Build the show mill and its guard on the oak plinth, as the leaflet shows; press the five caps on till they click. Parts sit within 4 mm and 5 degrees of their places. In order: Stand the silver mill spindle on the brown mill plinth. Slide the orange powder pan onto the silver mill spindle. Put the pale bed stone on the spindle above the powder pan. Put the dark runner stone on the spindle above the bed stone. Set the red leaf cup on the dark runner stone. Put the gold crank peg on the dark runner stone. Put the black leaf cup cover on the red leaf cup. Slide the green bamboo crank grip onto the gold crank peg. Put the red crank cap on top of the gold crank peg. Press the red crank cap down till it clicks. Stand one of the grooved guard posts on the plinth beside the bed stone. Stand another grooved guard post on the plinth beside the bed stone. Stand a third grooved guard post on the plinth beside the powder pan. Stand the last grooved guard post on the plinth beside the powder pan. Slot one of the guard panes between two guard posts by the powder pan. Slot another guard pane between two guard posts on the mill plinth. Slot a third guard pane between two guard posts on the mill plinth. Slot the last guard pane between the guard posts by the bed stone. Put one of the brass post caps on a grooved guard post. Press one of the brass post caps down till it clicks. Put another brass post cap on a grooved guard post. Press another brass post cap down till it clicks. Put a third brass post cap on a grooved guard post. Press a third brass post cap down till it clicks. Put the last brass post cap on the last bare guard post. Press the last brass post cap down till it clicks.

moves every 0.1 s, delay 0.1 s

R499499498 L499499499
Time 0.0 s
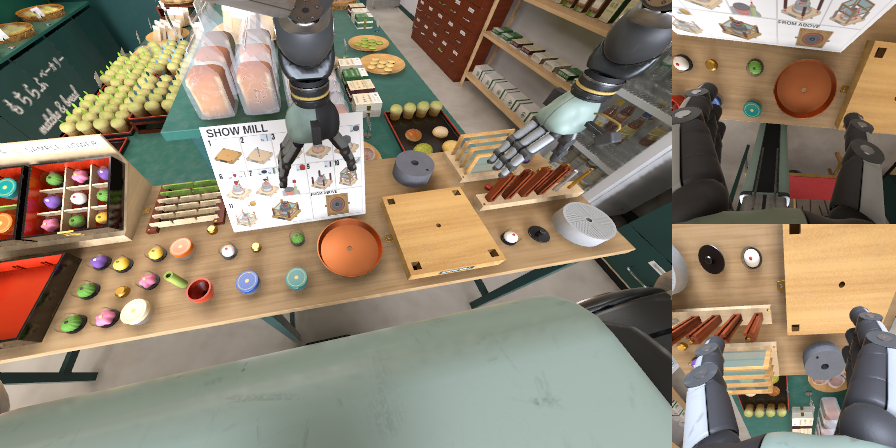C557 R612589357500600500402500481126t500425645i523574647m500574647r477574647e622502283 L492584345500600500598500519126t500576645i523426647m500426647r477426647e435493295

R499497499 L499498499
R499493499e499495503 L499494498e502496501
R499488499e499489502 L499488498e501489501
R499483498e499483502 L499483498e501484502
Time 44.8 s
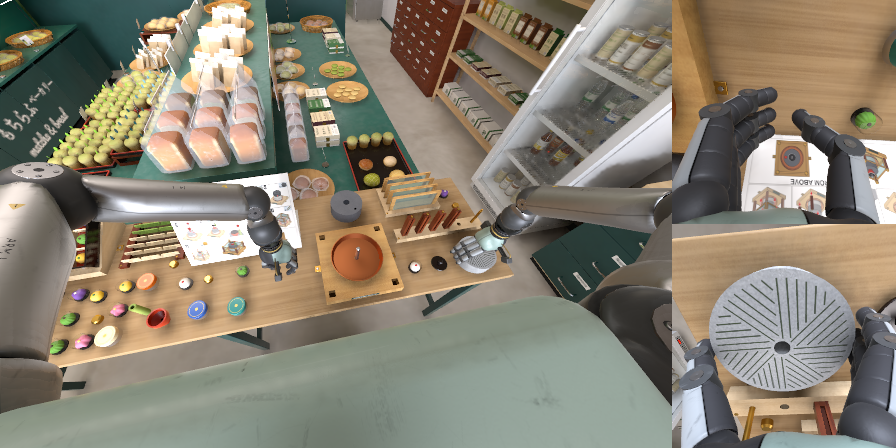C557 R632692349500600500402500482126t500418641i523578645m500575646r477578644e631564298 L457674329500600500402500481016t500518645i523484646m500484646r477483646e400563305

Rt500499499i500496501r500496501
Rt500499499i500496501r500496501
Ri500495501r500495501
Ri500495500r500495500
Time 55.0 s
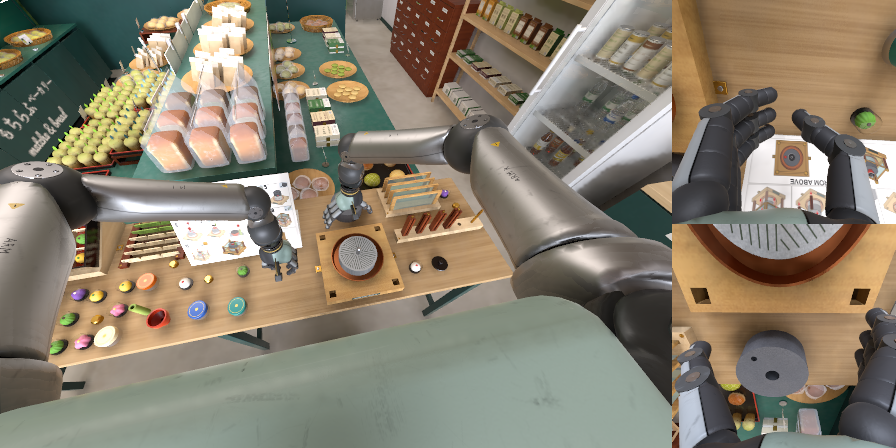C557 R513674377500600500404501474126t500413638i523585640m500585640r477585640e564565338 L458674328500600500402500481016t500518645i523484646m500484646r477483646e400562305

hold
B501499501
B505491508
B513478521
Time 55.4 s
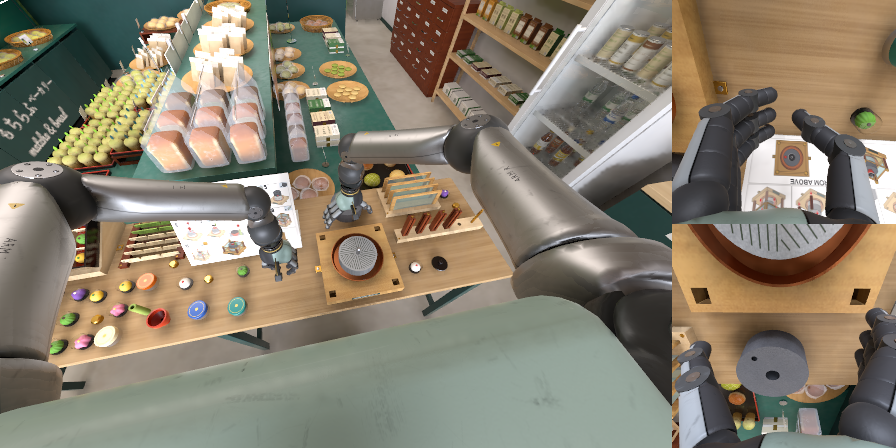C557 R513674378500600501403501474126t500413638i523585640m500585640r477585640e564565338 L458674328500600500402500481016t500518645i523484646m500484646r477483646e400562305

B521465533
B527458539
B527457539
B524462535
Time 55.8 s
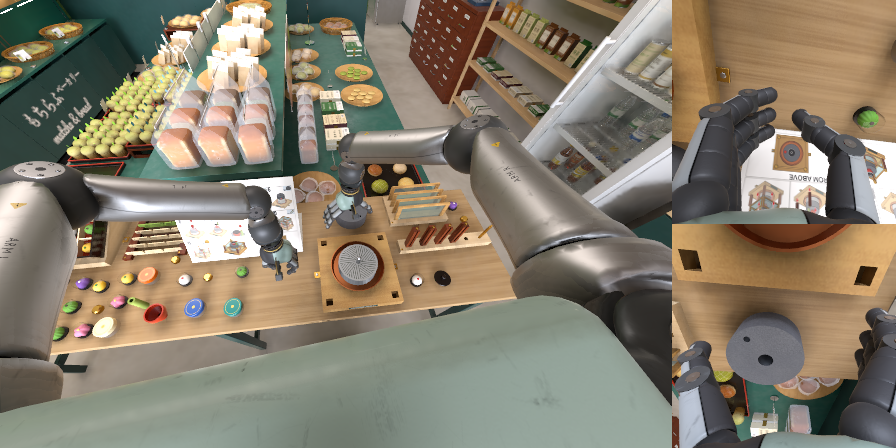C557 R513674379501600501403501474126t500413638i523585640m500585640r477585640e565566339 L459674330500600500402500481016t500518645i523484646m500484646r477483646e402563307

R497498497500500500500 B517472526
B508487513
hold
hold
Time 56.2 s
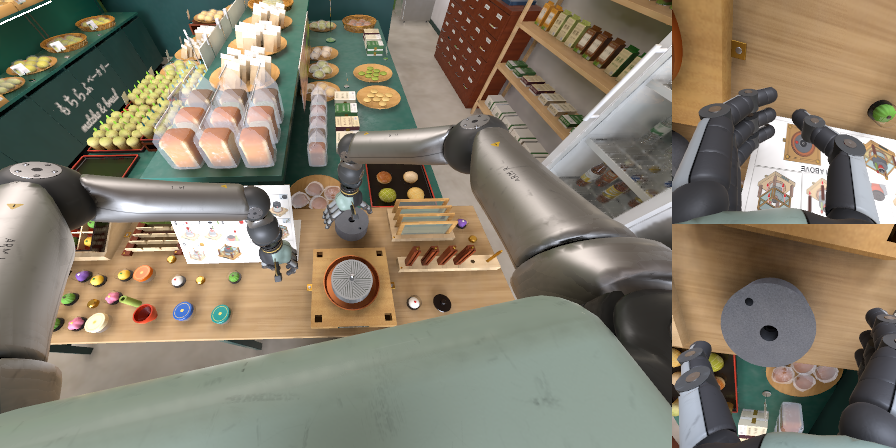C557 R511675376500600500403500474126t500413638i523585640m500585640r477585640e561565335 L456674327499600499402499481016t500518645i523484646m500484646r477483646e398562302

hold
hold
hold
hold
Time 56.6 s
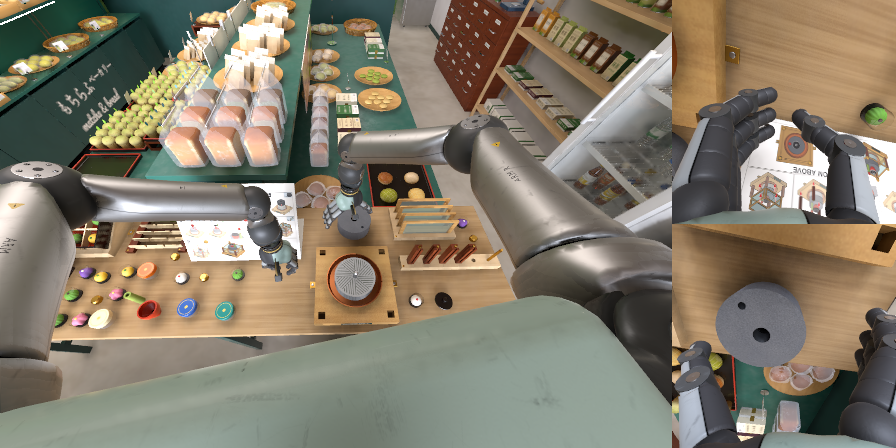C557 R513674378501600501403501474126t500413638i523585640m500585640r477585640e565566339 L458674329500600500402500481016t500518645i523484646m500484646r477483646e401562306

hold
hold
R499497497
R500499498
